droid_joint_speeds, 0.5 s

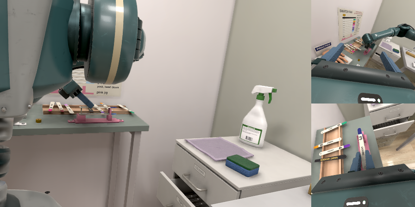R joints 87 21 -106 82 -118 112 144, 515 -232 71, 8 -73 -67, -99 -12 1, 14. L joints 18 21 5 136 -106 76 -13, 416 115 272, 53 -83 -18, -84 -54 4, 110. Torso joints 348. Camera -452 -138 318, 91 -34 -22, -32 -94 13

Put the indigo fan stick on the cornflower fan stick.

[0.09, -0.06, -0.21, -0.03, 0.15, -0.15, 0.06, 0.92, 0.00, 0.00, 0.00, 0.00, 0.00, 0.00, 0.00, 0.00, 0.000]
